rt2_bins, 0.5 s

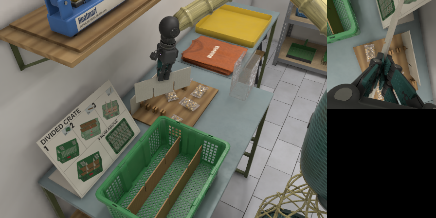R 810 -15 285, 9 12 -99, 84 -53 1, 3. Camera 234 889 1134, 39 -60 -70, -85 -52 -2

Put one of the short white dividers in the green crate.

0 67 191 143 129 127 61 254
